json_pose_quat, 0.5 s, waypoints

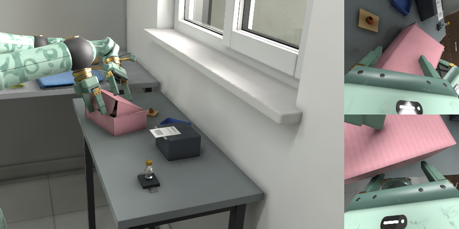R 503 88 833, 28 -20 -94, 24 -93 27, 100. L 617 167 852, 11 -69 -71, -62 -61 50, 100. Base. Camera 286 -1179 1345, 34 86 -38, 93 -36 4
{"right": {"position": [0.503, 0.088, 0.833], "rotation": [0.122, 0.975, 0.138, 0.125], "gripper": 0.100}, "left": {"position": [0.617, 0.167, 0.852], "rotation": [0.338, 0.881, -0.284, 0.171], "gripper": 0.100}, "base": [0.000, 0.000, 0.000]}

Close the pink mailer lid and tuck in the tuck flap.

{"right": {"position": [0.506, 0.089, 0.837], "rotation": [0.128, 0.976, 0.123, 0.130]}, "left": {"position": [0.614, 0.165, 0.842], "rotation": [0.317, 0.883, -0.304, 0.169]}}
